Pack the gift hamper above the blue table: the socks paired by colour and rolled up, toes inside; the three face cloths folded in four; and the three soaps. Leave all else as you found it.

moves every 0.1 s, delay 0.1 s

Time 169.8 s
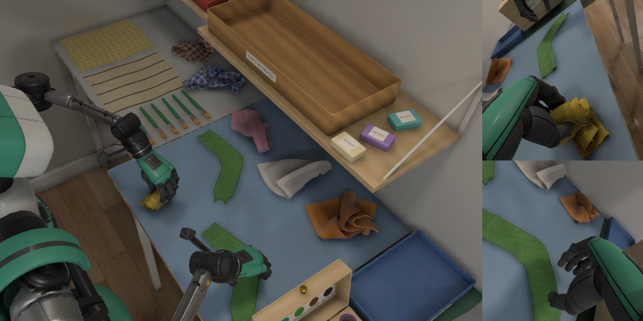C549 R506751377500600500575500566043t515518624i521575625m504576625r487576622l473578609e453692283 L446760446507600494423509563015t516466623i521437625m504436625r488441622l472439609e348716503

L495500504489499487500
L495500504489499487500
L494501503489499487500
L495502503490499487500
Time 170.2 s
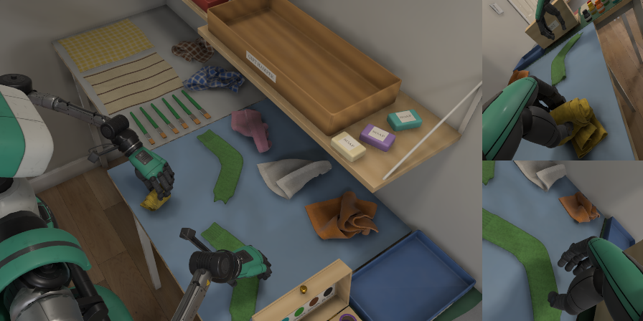C549 R506751377500600500575500566043t515518624i521575625m504576625r487576622l473578609e453692283 L445760447524595481425530559015t516466623i521437625m504436625r488441622l472439609e339717503

L495502504490499487500
L495502504489499487500
L495503504489499487500
L496504503490499487500
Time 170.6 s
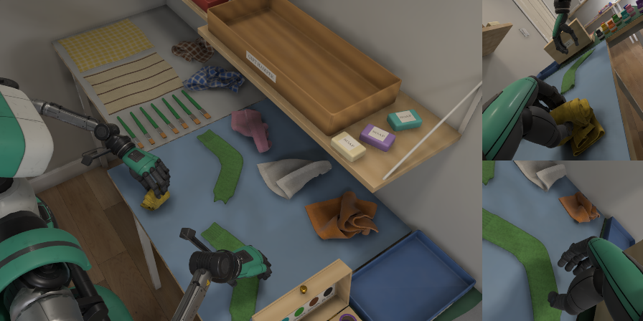C549 R506751377500600500575500566043t515518624i521575625m504576625r487576622l473578609e453692283 L443760448543584466434555551015t516466623i521437625m504436625r488441622l472439609e327721499

L496504503490500487500
L496503502492500489500
L497502502494499492500
hold
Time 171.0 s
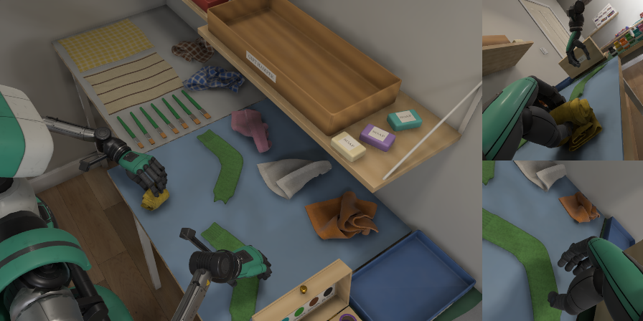C549 R506751377500600500575500566043t515518624i521575625m504576625r487576622l473578609e453692283 L442761449556571458443570543015t516466623i521437625m504436625r488441622l472439609e322729493

L499501500499500499500
hold
hold
hold
